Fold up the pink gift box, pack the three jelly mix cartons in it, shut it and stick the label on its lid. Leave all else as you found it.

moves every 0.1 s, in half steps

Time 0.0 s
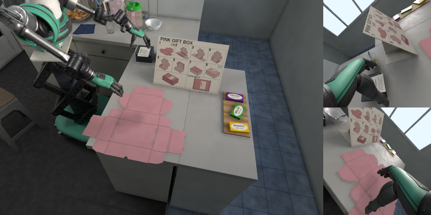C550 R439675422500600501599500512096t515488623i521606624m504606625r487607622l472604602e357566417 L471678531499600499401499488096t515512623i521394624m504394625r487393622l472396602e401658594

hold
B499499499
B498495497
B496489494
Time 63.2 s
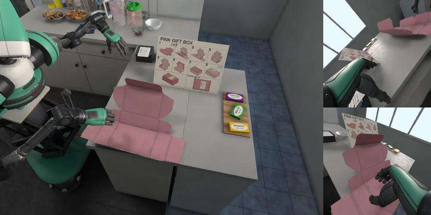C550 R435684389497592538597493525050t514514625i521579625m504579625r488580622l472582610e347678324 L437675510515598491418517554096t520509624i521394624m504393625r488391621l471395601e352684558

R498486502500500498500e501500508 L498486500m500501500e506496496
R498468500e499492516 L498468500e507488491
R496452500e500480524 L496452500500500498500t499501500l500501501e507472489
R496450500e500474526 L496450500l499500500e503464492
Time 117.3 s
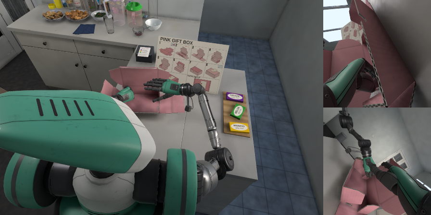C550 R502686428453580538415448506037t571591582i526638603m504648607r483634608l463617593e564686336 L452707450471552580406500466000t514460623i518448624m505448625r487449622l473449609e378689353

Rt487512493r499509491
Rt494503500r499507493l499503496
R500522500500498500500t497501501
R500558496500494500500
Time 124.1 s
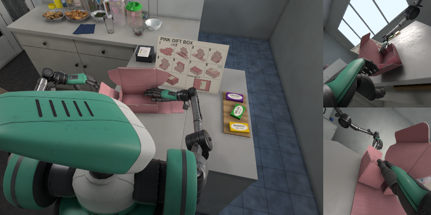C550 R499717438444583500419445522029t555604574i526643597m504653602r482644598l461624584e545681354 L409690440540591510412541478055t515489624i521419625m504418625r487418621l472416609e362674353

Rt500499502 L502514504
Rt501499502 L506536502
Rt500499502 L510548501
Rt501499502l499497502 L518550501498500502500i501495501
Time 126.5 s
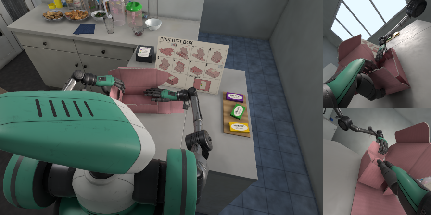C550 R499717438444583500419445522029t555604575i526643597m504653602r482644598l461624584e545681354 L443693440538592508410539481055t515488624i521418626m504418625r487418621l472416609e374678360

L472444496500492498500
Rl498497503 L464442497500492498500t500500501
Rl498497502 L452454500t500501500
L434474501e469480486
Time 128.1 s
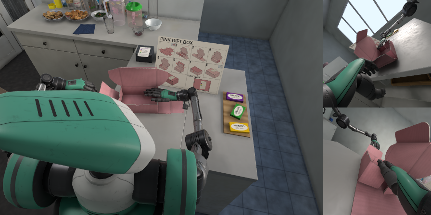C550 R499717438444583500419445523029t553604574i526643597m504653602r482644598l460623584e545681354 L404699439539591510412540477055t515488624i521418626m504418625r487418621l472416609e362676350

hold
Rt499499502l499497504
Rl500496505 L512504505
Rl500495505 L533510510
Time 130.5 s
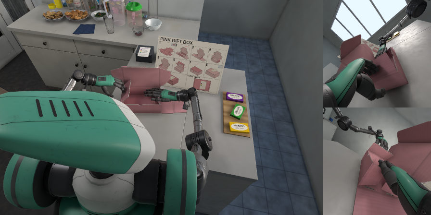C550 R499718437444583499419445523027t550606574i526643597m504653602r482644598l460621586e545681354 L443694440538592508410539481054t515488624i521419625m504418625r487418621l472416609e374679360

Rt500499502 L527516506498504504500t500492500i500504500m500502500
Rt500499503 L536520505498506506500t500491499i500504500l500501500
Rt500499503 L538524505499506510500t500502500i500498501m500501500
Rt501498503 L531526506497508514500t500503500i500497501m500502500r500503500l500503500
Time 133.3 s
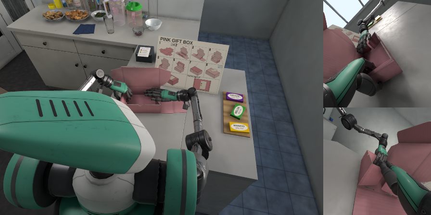C550 R499717438444583500419445523027t549606574i526643597m504653602r482644598l460623585e545681354 L450712443505600501400505494019t516467623i521434625m504432625r487428621l472433609e389673370

Rt499499502 L498500502500500494500t501490497i500507498m500504499r500501500
L498500502500500494500t501490497i499507498m500504499r500501500l500503500
L500500502500500494500t501489496i499507498r500502500
L500500502500500494500t501488497m500503500
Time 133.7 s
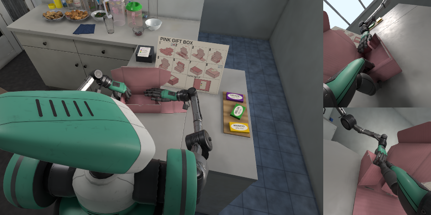C550 R499717438444583500419445523027t548606574i526643597m504653602r482644598l460623585e545681354 L449712443510600501401510494011t516464622i521439624m504437623r488430621l472436609e388674370

Rt500499503 L500500502500500496500t501487496i500506499r500502500l501501500
L500500502500500496500t501486496i500506499m500503500r500502500l501502500
Rl500499501 Lt501485494i500507498m500504499r500502500l500503500
Rt499499502 Lt502484494i500508498m500504499r500502500l500503500
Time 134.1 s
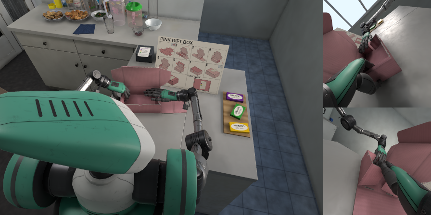C550 R499717438444583500419445523027t550606574i526643597m504653602r482644598l460623585e545681354 L448712443512599501401512494006t515461622i521442624m504440624r488432621l472438610e387674369

Rt500498503 Lt502483493r500502500l500502499
Rt501498503 Lt502482492i500509497m500503499r500502500l501503499
Rt502497503 Lt502480492i499510497m501504499r500503500
Lt502479491i499510496m501505499l501502500
Rt500498503 L504500504500500500500t503477490i499511496r500503499
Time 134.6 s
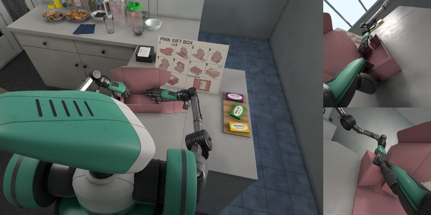C550 R499717438444583499419445523028t550605574i526643597m504653602r482644598l460623585e545681354 L449712443512599501401512494004t515461622i520443624m505441624r488436621l473438610e387674369

Rt499499502 Lt503476489i500512495m500506498r500503499
Lt503475488i500513495
Rt499499502 Lt503474488m500506497l500503499
Rt499499502 L504500502r500501500
hold
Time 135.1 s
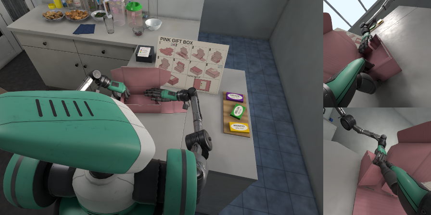C550 R499717438444583499419445523027t549606574i526643597m504653602r482644598l460623585e545681354 L449712443512599501401512495004t516461623i522443624m504442624r488439620l472439609e387674369

R498506496
R493476490
R483444481e530512476
R470418468t503500500l500501500e538512469
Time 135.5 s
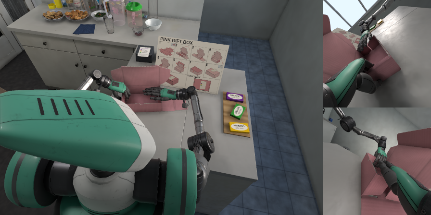C550 R497712436445583499419446524028t548605576i526643597m504653602r482644598l460622586e548683351 L449712444512599500401512495004t516460622i522442625m504441624r488439620l473440609e388674369

R461414459t505500499l500501499e532510470
R459414457t506499498e524508476 Lt502476488i498515494m500507497r500501500
R470434468t503500498e517502487
R485470485t502500499
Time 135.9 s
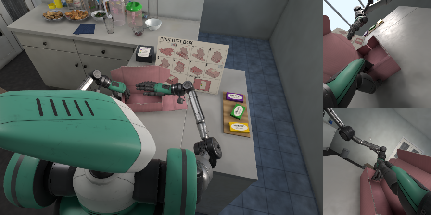C550 R490695428445584499419447524029t554604575i526643597m504653602r482644598l460623585e554685346 L449712443512599501401512495004t516460622i521442625m504441624r488440620l472440609e388674369

hold
R500500500
Rt501500500
hold
Rt499500500
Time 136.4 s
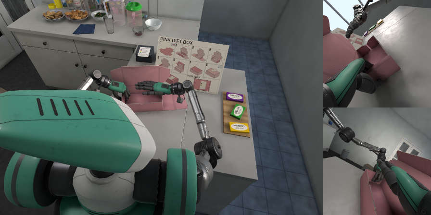C550 R489694427444583499419446524029t557604574i526643597m504653602r482644598l460623585e554684346 L449712443512599501401512495003t516460622i520442625m504441624r488440620l472440609e388674369

R500498498t497501500
hold
Rt496501500
Rt501499500
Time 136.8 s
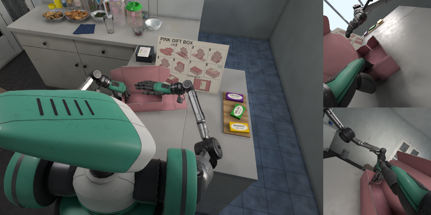C550 R489694427444583499419446524028t553605574i526643597m504653602r482644598l460623585e554685346 L449712443512599501401512495003t516460622i520442625m504441624r488440620l472440609e388674369

hold
Rt503499500
Rt512492504i499496505m500498502 Lt501477489m500508497r500501500l501501500
Rt523468521i498486515m500488511r501495506l501499502
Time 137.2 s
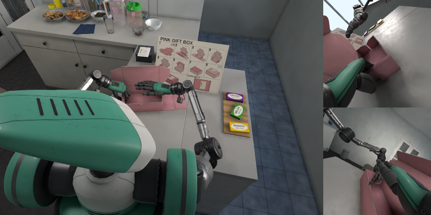C550 R489694427444583499419446524031t561600577i526641600m504652603r482644598l460623585e554685346 L449712443512599501401512495003t516460622i520442625m504441624r488440620l472440609e387674369

Rt514438538i496476520m500471519r503485514l503497504
Rt480415546i496469521m500467519r504476518l507491510
Rt442414531m500472512r504471517l510485514
Rt446442512i498488505m500482505r502483509l508488510
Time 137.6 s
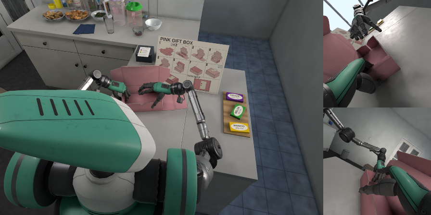C550 R489694427444583499419446524091t538506626i522609623m504615624r487616618l469611597e554685346 L449712443512599501401512495003t516460622i520442625m503441624r487440621l473440609e387674369

Rt470470499m500488502r501486505
Rt489489497l502496503
Rt494496498m500497500
Rt495498499l501498502
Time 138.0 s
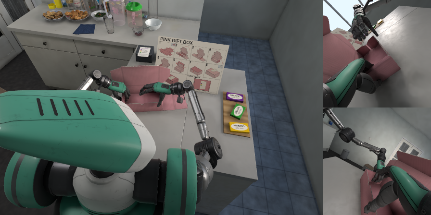C550 R489694427444583499419446524096t517488623i521606624m504606625r487607621l471606601e554685346 L449712443512599501401512495003t516460622i520442625m503441624r487440621l473440609e387674369

Lm501508496r500502500
hold
hold
hold
hold
Lt501477489r501503499l499500500
hold
hold
hold
Lm501509496r500502499l501501500
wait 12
Lt500478490m500509495l500501500
hold
hold
hold
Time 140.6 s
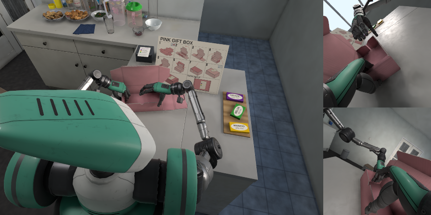C550 R489694427444583499419446524096t515487623i521606624m504606625r487607621l472605602e554685346 L449712443512599501401512495003t515460623i520442625m503442624r488441621l472441609e388674369

hold
hold
R486498495498514496500t500511502i500489502m500494500r500494500l500496502
R469496488495530492500t500517502i500484502m500489500r500488500l501492504
R465494485495536492500t500516501i500485501m500488500r500488500l501492504
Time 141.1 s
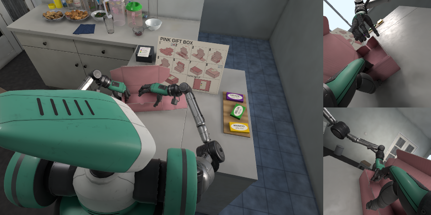C550 R485693426448585504421450536081t515500625i521593626m504598625r487598621l472599605e556686343 L449712443512599500401512495003t515460623i520442625m503442624r488441621l472441609e388674369

R465492487497536492500t500512500i500489500m500488500r500488500
R465494489495534492500t500504500i500497500m500488500r500489500l500495502
R465494487496534494500t500504500i500496500m500495500r500495500l500491503
R463494487496534494500m500495500r500496500
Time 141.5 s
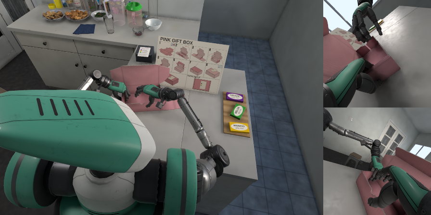C550 R478692424455588514431456557063t515508625i521586626m504587625r487587621l472590608e560687338 L449712443512599500401512495003t515460623i520442625m503442624r488441620l472441609e388674369

R463494487495534492500t500506500i500498500m500501500
R463494487495534492500t500501500m500498500
R463494487495536492500t500505500i500497500m500498500l500499500
R463494489495536490500t500498500i501500500m500498500
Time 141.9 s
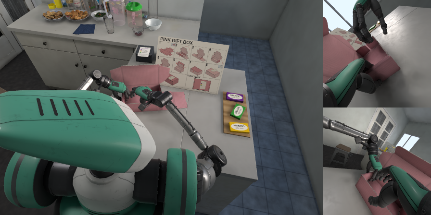C550 R470691421465591521446462575057t515512625i521583626m504585625r487585621l472587609e558689339 L449712443512599500401512494003t515460623i520442625m503442624r488441620l472441609e388674369

R463494491495534490500
R463494491497534492500i500501500
R463496489497536492500
R463494489495536490500
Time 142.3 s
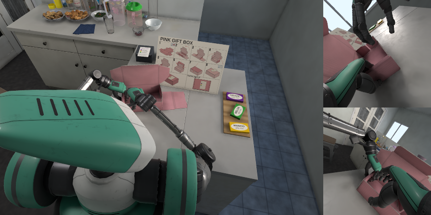C550 R463690419477594526466467588060t515509625i521584626m504584625r487585621l472587609e547692343 L449712443512599501401512494003t515460623i520442625m503442624r488441620l472441609e388674369

R465494491495536490500
R465496491495536490500
R465498493495534492500
R470514506495526492500
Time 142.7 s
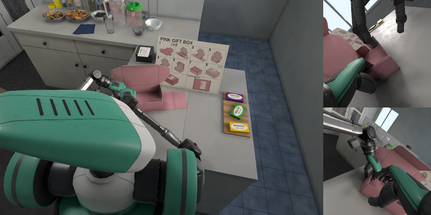C550 R456690418489596527488472595060t515509625i521584626m504584625r487585621l472587609e533693348 L449712443512599501401512495003t515460623i520442625m503442624r488441620l472441609e388674369

R479530520498518494500
R489526517 Ll499501500
Re500496504
hold
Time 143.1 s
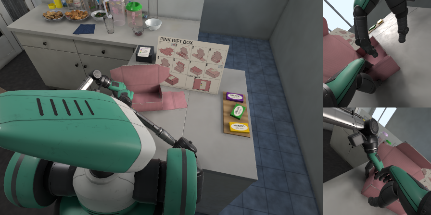C550 R454694420493596527492473596060t515509625i521584626m504584625r487585621l472587609e529692350 L449712443512599501401512495003t515461623i520442625m503442624r488441620l472441610e388674369

hold
R502514500 Lt499481492i500513495l500502500
R502528500500498500500 Lt498484494i501511496m501507496r500501500
R502528498 Lt498487495i501510496
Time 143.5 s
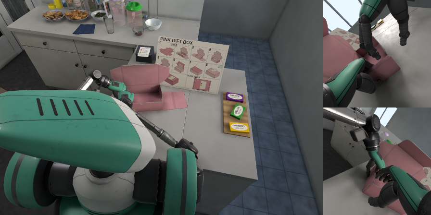C550 R454698420493596526492473596060t515509625i521584626m504584625r487585621l472587609e530693349 L449712443512599501401512495004t515461623i521442625m504442623r488442621l471442610e388674369

R502522498500498500500 Lt498488496i500508497m501506497r499500500l501500500
R500518500 Lt498489496i499507498m501505497
R500526500 Lt498490496i499506498
R500532502 Lr501500500l500501500
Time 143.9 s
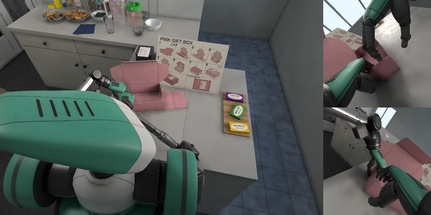C550 R454699420491595529491470595061t515509625i520586625m504584625r487585621l472587609e531694347 L449712443512599501401512494005t514462623i521442625m504442623r487441621l472442610e388674369

R502536502 Lm500505498
R502536504i501497500 Li500507498m500506498
Lt500490497l500502499
Ri501495501
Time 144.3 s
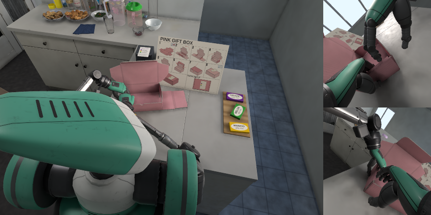C550 R454700420491595531491468594062t515509625i521587624m504584625r487585621l472587609e532695346 L449712443512599501401512494005t513462623i522442625m504443624r488441621l472443610e388674369

hold
Ri500494502
Ri500493501
hold
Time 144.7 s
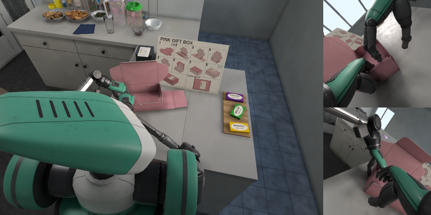C550 R454699420490594531491468594061t515509625i521587625m504584625r487585621l472587609e532695346 L449712443512599501401512494005t513463623i522442625m504443624r488441621l471443609e388674369

Ri500492501 Lt502488496l501500500
R502526504 Lt501491497i499505498m500504498
R502498498i500492501 Lt500497499i500502499m500501499l500501500
R506468494t500502500i500494500m500497500r500497500l500497500 Lt500501500i500499500m500499500r500499500l499500500
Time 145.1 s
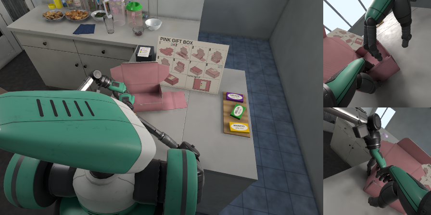C550 R455698419492595529491471595059t515509625i521583626m504584625r487585621l472587609e531695346 L449712443512599501401512495006t514463624i521442625m504442624r488441621l472443609e388674369

R523452490t500504500i500496500m500495500r500495500l500495500 Lt500502500i500499500m500499500r500498500l499499500
R551454488496500498500t500504500i500498500e533484506 L500494500500500502500t499502500i500498500m500498500r500497500l500498500
R579474488496500496500t500501500i500499500m499500500 L504472496499494514500t500502500i500498500m500497500r500497500l500498500
R598490493t500506499i500494499m500499499 L508454495500490524500t501501501i500503500m500500502r499501501l501505500
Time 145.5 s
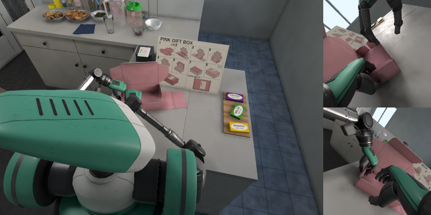C550 R467691417493596526491473596053t515512625i521580626m504581625r487580621l472582609e538693347 L449708443506600500401506492011t513466624i521440625m504439624r488438621l472441609e387673370

R604500494498500498500t500501500i500499500m500499500 L506466496499494518500t502501501i500505500m500502502r499503501l501506500
R606500494498502496500t500504500i500498500m500498500 L502486498m500503501
R604500494t500499500i500502500 Li500505500m500506500r500505500l501501499
R602500494498500496500e579484452 L500500500500500500500i500505500m500506500r500505500
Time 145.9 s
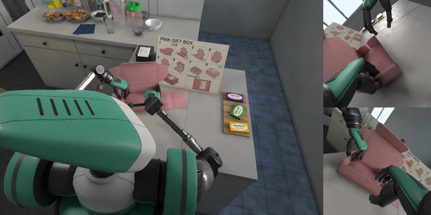C550 R490691416495597525491475596048t515515624i521578625m504579625r487580621l472582609e554692338 L449705443500600500400500490008t515468625i522445626m504444626r487443622l473446609e387670371

R602500494e579478450 L500500500i499501500m500506500r500505500
R604500496500498498500t500502500i500498500m500498500r500497500l500498500 Lt500492498i499504498m500501499r500507500
R602508502502494498500t500505500i500497500m500499500 Lt502478493i499509496m500503497
R599512511504490500500t500502500i500498500m500498500r500498500l500498500 Lt503468487i499515494m501506496r501504498
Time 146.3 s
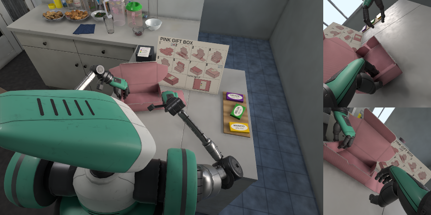C550 R512692416496597526487474596045t515517624i521577625m504578625r487578621l472580609e570687325 L449705443500600500400500490005t515466625i521446625m504446625r487448623l473445609e388670371

R598522519504486502500t500504500i500498500r500499500 Lt504466484i499517493m501507496r502507497
R596528525506482502500t500499500i499500500 Li498519491m501508496
R594532529510478501500i499500500 L500500500500510500500i496519491r501505498
R595534533512476503500i500501500 L500500500500522500500t500467485m500507497r501505498
